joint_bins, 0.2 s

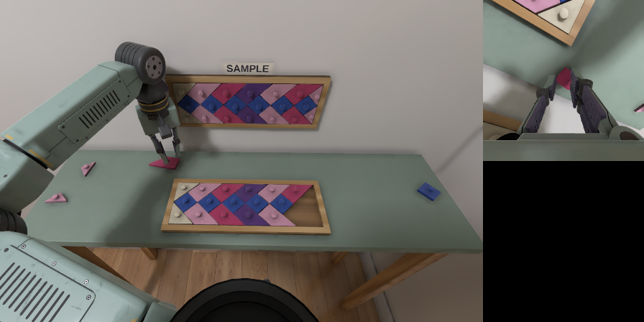R joints -77 97 80 103 81 99 125, 673 210 61, 0 0 -100, -47 88 0, 25. Torso joints 582. Base. Camera 235 2 510, 67 2 -74, 3 -100 0

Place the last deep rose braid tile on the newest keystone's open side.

130 126 132 118 132 127 138 52 128 128 128 128
